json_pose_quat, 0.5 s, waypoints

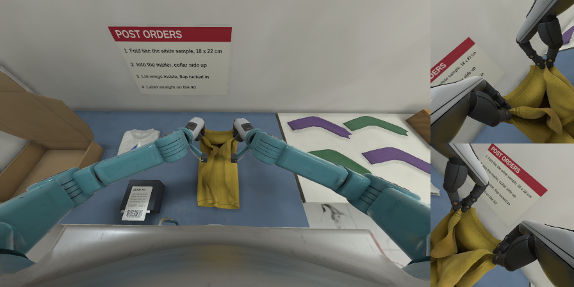R 474 -81 149, 32 8 -94, 91 24 33, 0, tips 15 35 125, 22 47 125, 4 48 126. L 475 64 150, 33 -8 -94, -91 24 -34, 0, tips 14 -37 125, 22 -50 126, 2 -47 125. Base. Camera 117 1 619, 56 1 -83, 1 -100 0
{"right": {"position": [0.474, -0.081, 0.149], "rotation": [0.105, 0.604, 0.779, 0.133], "gripper": 0.000, "thumb": [0.015, 0.035, 0.125], "index": [0.022, 0.047, 0.125], "middle": [0.004, 0.048, 0.126]}, "left": {"position": [0.475, 0.064, 0.150], "rotation": [0.106, -0.601, 0.781, -0.134], "gripper": 0.000, "thumb": [0.014, -0.037, 0.125], "index": [0.022, -0.050, 0.126], "middle": [0.002, -0.047, 0.125]}, "base": [0.000, 0.000, 0.000]}

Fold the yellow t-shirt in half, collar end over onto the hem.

{"right": {"position": [0.468, -0.081, 0.150], "rotation": [0.108, 0.603, 0.778, 0.136], "thumb": [0.020, 0.073, 0.106], "index": [0.018, 0.025, 0.111], "middle": [0.005, 0.035, 0.118]}, "left": {"position": [0.469, 0.064, 0.150], "rotation": [0.108, -0.601, 0.781, -0.135], "thumb": [0.020, -0.074, 0.106], "index": [0.018, -0.024, 0.111], "middle": [0.006, -0.037, 0.118]}}
